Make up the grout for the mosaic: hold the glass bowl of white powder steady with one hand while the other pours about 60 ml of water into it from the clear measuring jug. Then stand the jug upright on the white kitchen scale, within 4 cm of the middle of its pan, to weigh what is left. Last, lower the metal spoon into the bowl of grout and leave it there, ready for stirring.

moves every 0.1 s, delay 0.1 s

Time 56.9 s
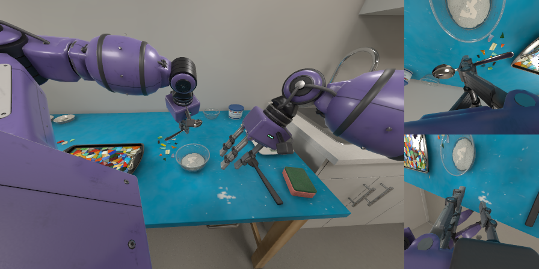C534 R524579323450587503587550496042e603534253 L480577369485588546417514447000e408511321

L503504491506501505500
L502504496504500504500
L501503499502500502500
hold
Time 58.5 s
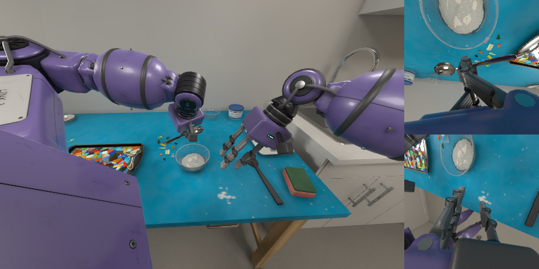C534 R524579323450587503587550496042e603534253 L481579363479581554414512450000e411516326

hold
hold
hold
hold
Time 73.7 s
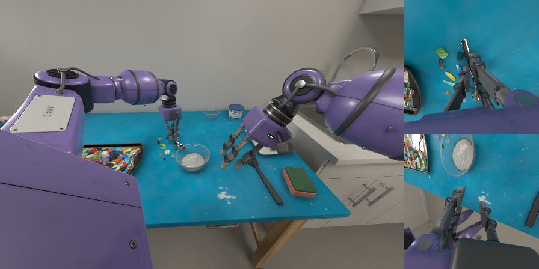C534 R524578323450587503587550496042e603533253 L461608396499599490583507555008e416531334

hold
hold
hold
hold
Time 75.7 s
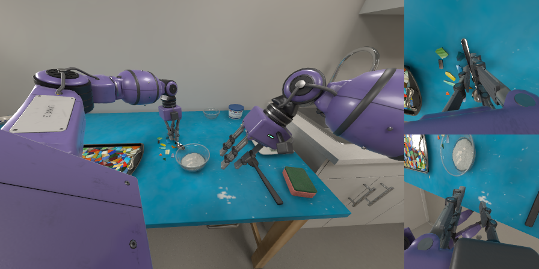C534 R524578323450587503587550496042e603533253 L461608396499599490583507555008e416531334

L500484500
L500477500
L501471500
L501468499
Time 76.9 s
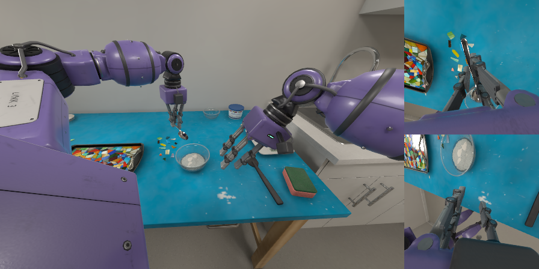C534 R524578323450587503587550496042e603533253 L470581384491600503585505553008e411519327

L519490472509502506500
L518493474509502505500
L515497478510502506500
L512501482511501507500
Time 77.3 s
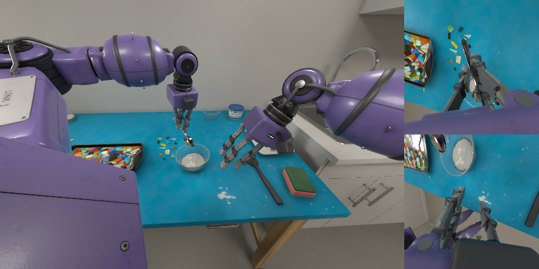C534 R524578323450587503587550496042e603533253 L478576372483597518586506551008e411518327

L509505487511501506500
L506507492510501505500
L503506495507500504500
L501504497504500503500
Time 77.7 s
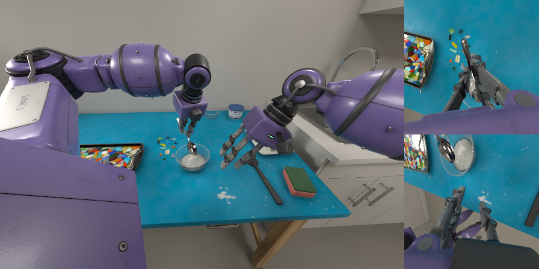C534 R524578323450587503587550496042e603533253 L482578366475590535586505550008e415523331

L501502499502500502500
hold
hold
hold
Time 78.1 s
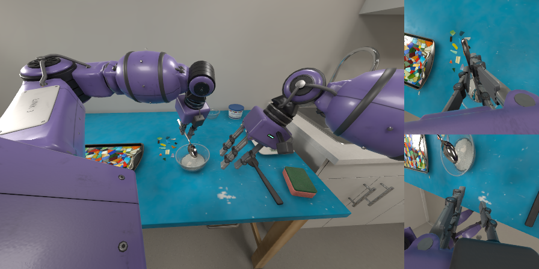C534 R524578323450587503587550496042e603533253 L483579365472588538586506550008e417525333

hold
hold
L500504500
L500508499501500500500
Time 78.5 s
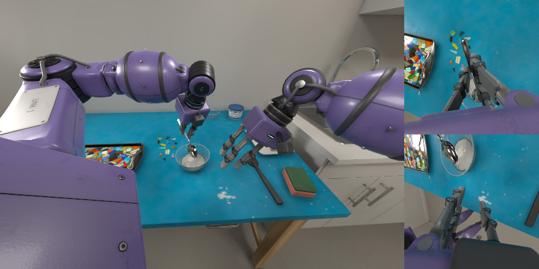C534 R524578323450587503587550496042e603533253 L483579365472588538586506550008e417525333

L500513499502500501500
L501518498502500501500
L501520498502500501500
L501518499502500501500
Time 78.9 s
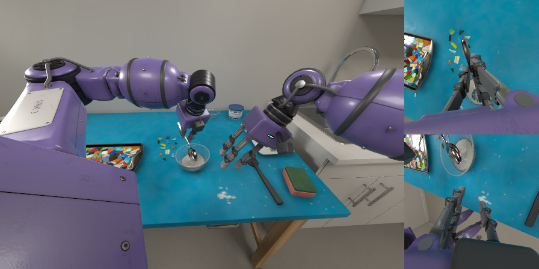C534 R524578323450587503587550496042e603533253 L483584365471587540586505551008e417527333

L500514499e503503502
L500510499e503501501
L500506500501500500500e502502501
L500505500e502502501
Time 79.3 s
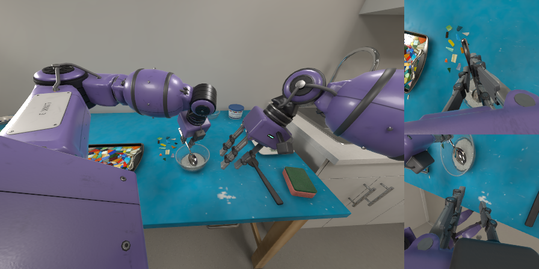C534 R524579323450587503587550496042e603534253 L483591364470586542586505551008e418529334

hold
hold
hold
hold
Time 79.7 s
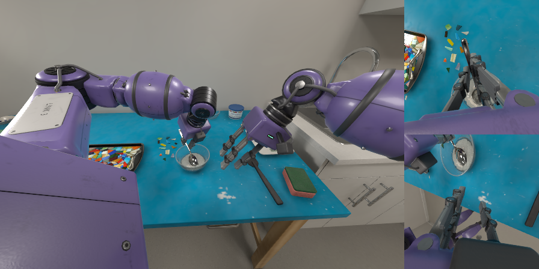C534 R524579323450587503587550496042e603534253 L483592364470585542586505551008e418530335

L499500500500500500517
hold
hold
hold
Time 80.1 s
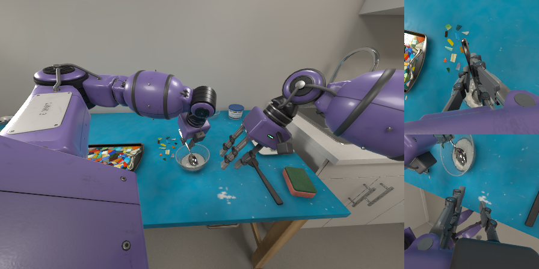C534 R524579323450587503587550496042e603534253 L483592364470586542586505551008e418529334

hold
hold
L501499500
L502497499
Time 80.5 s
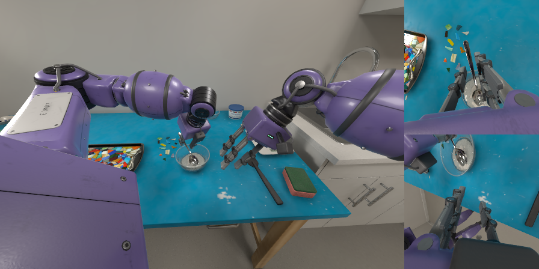C534 R524579323450587503587550496042e603534253 L483592364470585542586505551026e418529334

L503492496
L504487494
L506480492
L507472491
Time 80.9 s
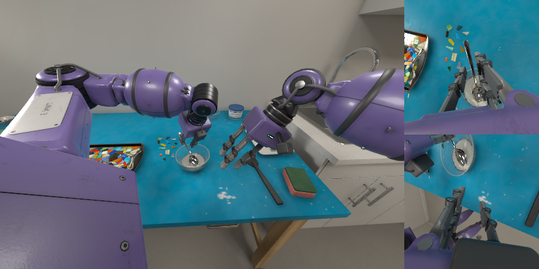C534 R524579323450587503587550496042e603534253 L484589363470585542586505551026e419529335

L506468491
L505469493
L504471494e508496503
L504473495e507485500
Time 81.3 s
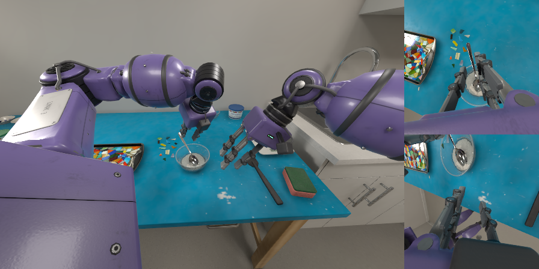C534 R524579323450587503587550496042e603534253 L487576359470585542586505551026e421528336

L504475496e506479498
L503476496e504480497
L502477496e503480496
L502480497e502482496
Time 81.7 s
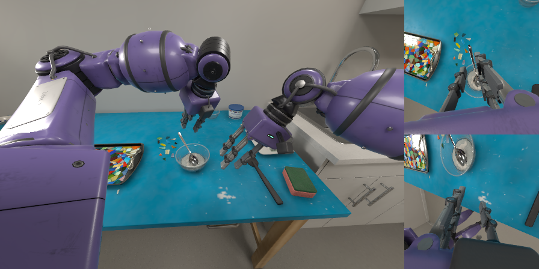C534 R524578323450587503587550496042e603533253 L489564357470585542586505551026e423521336

L502484498e503486497
L501491499e501491498
hold
L500499500
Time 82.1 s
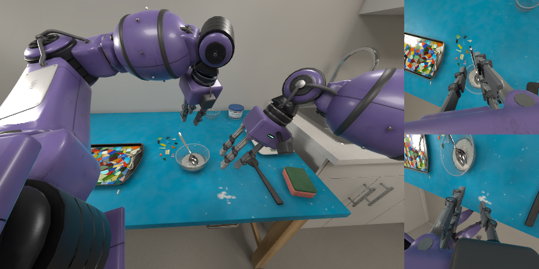C534 R524578323450587503587550496042e603533253 L489558356470585542586505551026e424515334

hold
hold
hold
hold
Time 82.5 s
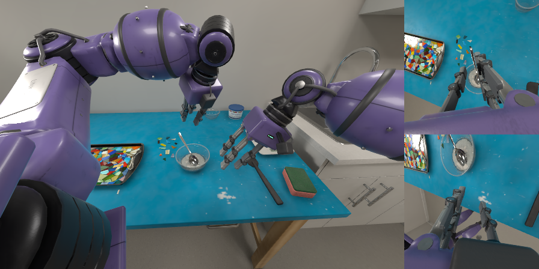C534 R524579323450587503587550496042e603534253 L489557356470585542586505551026e424515334

hold
hold
hold
hold
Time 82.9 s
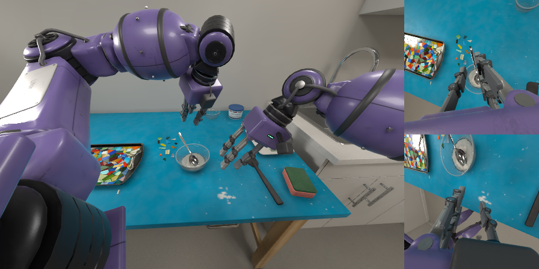C534 R524579323450587503587550496042e603534253 L489557356470585542586505551026e424515334

hold
hold
hold
hold
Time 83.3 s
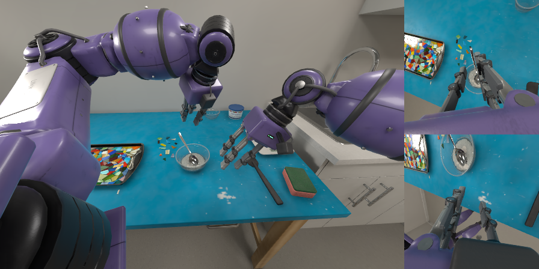C534 R524579323450587503587550496042e603534253 L489557356470585542586505551026e424515334

hold
hold
hold
hold
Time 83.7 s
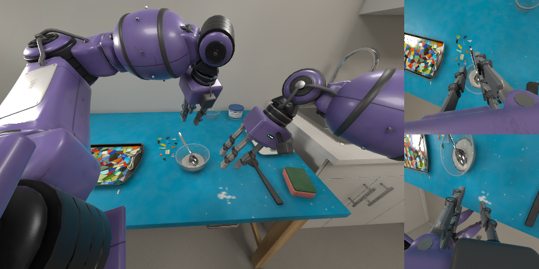C534 R524579323450587503587550496042e603534253 L489557356470585542586505551026e424515334

hold
hold
hold
hold
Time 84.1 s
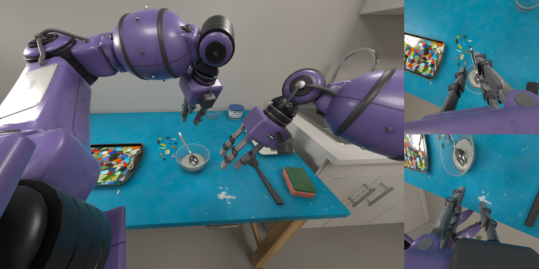C534 R524579323450587503587550496042e603534253 L489557356470585542586505551026e424515334

hold
hold
hold
hold
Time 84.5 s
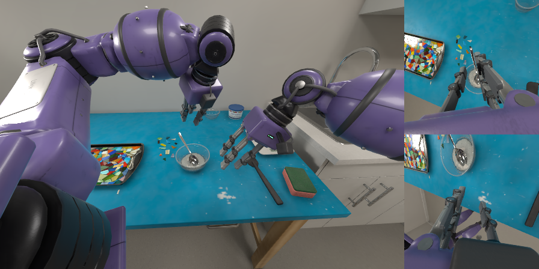C534 R524579323450587503587550496042e603534253 L489557356470585542586505551026e424515334

hold
hold
hold
hold
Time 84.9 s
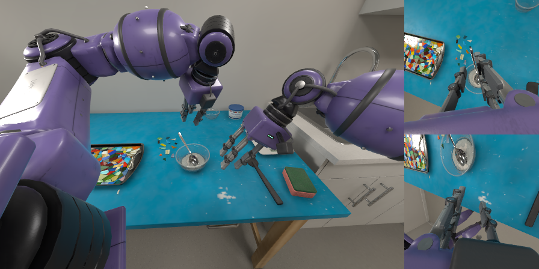C534 R524579323450587503587550496042e603534253 L489557356470585542586505551026e424515334

hold
hold
hold
hold
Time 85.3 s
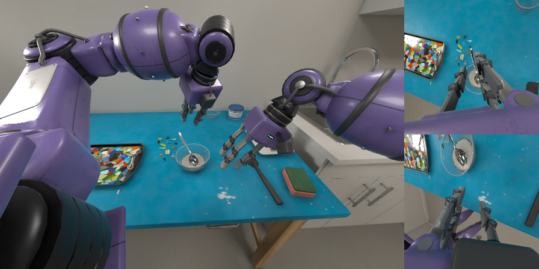C534 R524579323450587503587550496042e603534253 L489557356470585542586505551026e424515334

hold
hold
hold
hold
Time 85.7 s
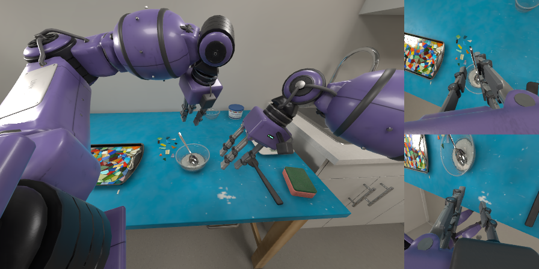C534 R524579323450587503587550496042e603534253 L489557356470585542586505551026e424515334

hold
hold
hold
hold
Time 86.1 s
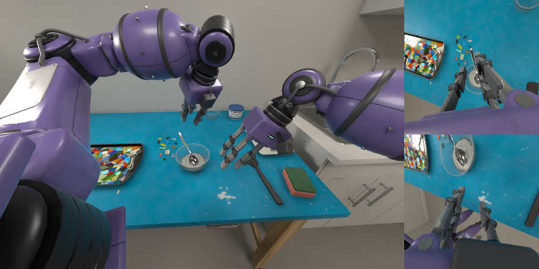C534 R524579323450587503587550496042e603534253 L489557356470585542586505551026e424515334

hold
hold
hold
hold
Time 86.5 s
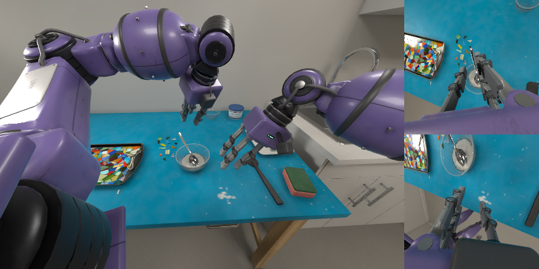C534 R524579323450587503587550496042e603534253 L489557356470585542586505551026e424515334

hold
hold
hold
hold
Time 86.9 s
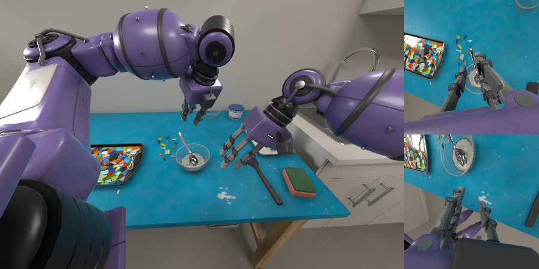C534 R524579323450587503587550496042e603534253 L489557356470585542586505551026e424515334

hold
hold
hold
hold
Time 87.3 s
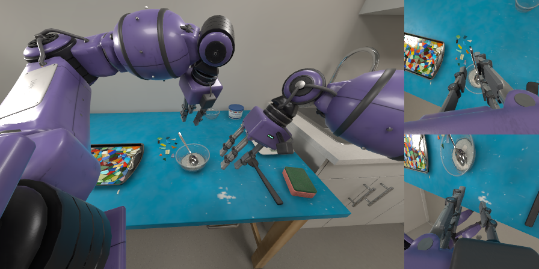C534 R524579323450587503587550496042e603534253 L489557356470585542586505551026e424515334

hold
hold
hold
hold
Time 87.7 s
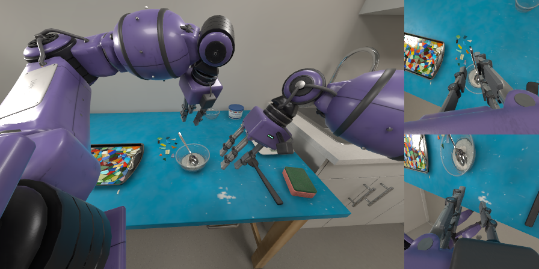C534 R524579323450587503587550496042e603534253 L489557356470585542586505551026e424515334

hold
hold
hold
L500501501
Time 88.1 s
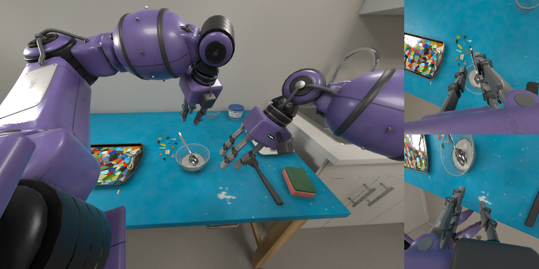C534 R524579323450587503587550496042e603534253 L489557356470585542586505551026e424515334

L497502503499499499500
L492503507498497498500
L484505513496495495500
L478507519494492493500
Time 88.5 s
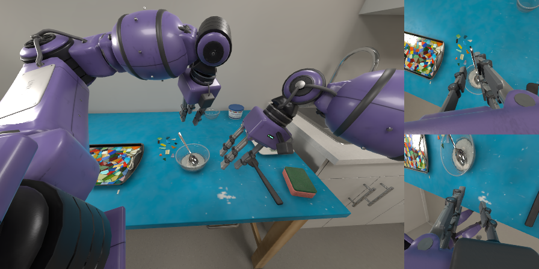C534 R524579323450587503587550496042e603534253 L488558358470586540585505553026e422515333

L473509524493490491500
L470510527492489490500
L468510528491488490500
L467511529491488490500
